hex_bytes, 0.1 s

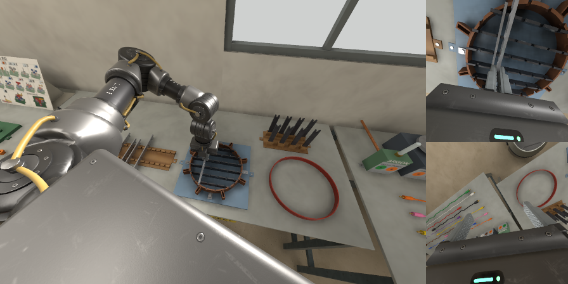R 596 232 6, 0 100 0, -87 0 50, 110. L -35 601 361, 0 100 0, 98 0 -19, 5. Base. Head 30 53. Camera 692, 0 80 60, 100 0 0

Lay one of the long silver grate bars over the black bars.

8008008008008008000007FB86A834800800800FFF800800800800800
